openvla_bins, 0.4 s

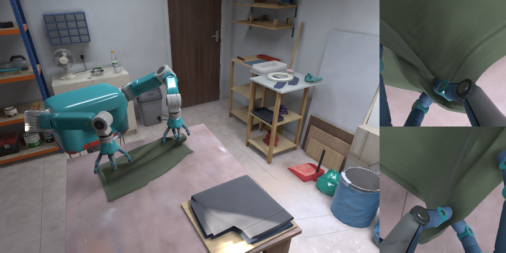R -336 172 1123, 8 90 43, 51 33 -80, 1, tips 0 5 119, 75 0 121, 0 19 121, -75 0 122. L -72 61 1358, 3 88 48, -50 -40 77, 0, tips 0 -5 119, 76 0 121, 0 -19 120, -76 0 121. Base. Camera 1659, -4 -87 -48

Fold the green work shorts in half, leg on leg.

137 159 129 138 125 134 0 128 128 128 128 128 128 128 128 128 128 128 128 132 144 129 128 128 128 0 128 128 128 128 128 128 128 128 128 128 128 128 128 128 128
